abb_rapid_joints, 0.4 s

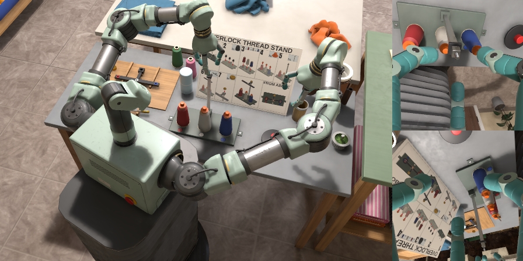R joints 111 43 -98 63 -105 122 20, 569 -313 304, -5 29 -96, -78 59 22, 67, tips 0 -41 147, 36 21 147, -36 21 147. L joints 107 17 -82 85 -114 117 -4, 516 19 318, 5 -15 -99, 82 -56 12, 51, tips 0 34 147, 29 -17 146, -29 -17 147. Torso joints 286. Base. Camera -373 -507 1321, 49 32 -81, 54 -84 -1
T_ROB_R: MoveAbsJ [110.6,43.3,-97.6,63.3,-104.7,122.0,19.6], vmax, fine, tool0;
T_ROB_R: g_MoveTo 67.4;
T_ROB_R: Set_thumb [0.0,-41.5,146.8];
T_ROB_R: Set_index [36.3,20.7,146.7];
T_ROB_R: Set_middle [-36.1,21.0,146.7];
T_ROB_L: MoveAbsJ [106.7,17.3,-81.8,84.6,-114.2,117.1,-4.0], vmax, fine, tool0;
T_ROB_L: g_MoveTo 50.8;
T_ROB_L: Set_thumb [0.0,33.5,146.9];
T_ROB_L: Set_index [28.9,-16.8,146.5];
T_ROB_L: Set_middle [-28.9,-16.5,146.8];
Set_torso [286.2];
Set_base [0.0,0.0,0.0];

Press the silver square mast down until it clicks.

T_ROB_R: MoveAbsJ [110.6,43.3,-97.6,63.4,-104.7,122.0,19.7], vmax, fine, tool0;
T_ROB_R: Set_thumb [0.0,-41.1,146.8];
T_ROB_R: Set_index [36.4,20.8,146.7];
T_ROB_R: Set_middle [-35.9,21.2,146.6];
T_ROB_L: MoveAbsJ [110.7,11.3,-89.2,77.2,-113.5,122.2,-14.6], vmax, fine, tool0;
T_ROB_L: g_MoveTo 51.1;
T_ROB_L: Set_thumb [0.0,33.6,146.9];
T_ROB_L: Set_index [29.0,-16.6,146.1];
T_ROB_L: Set_middle [-28.7,-16.4,146.8];
